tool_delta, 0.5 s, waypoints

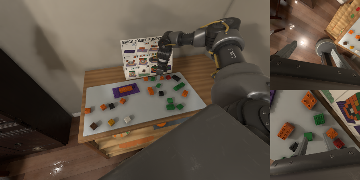R 181 549 582, 0 100 0, 34 0 94, 48. L -573 241 105, 0 100 0, 87 0 50, 110. Base. Head -30 50. Camera 617, 0 77 64, 100 0 0

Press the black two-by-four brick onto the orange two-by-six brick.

R366603511500500560500 L500500500 B500500500
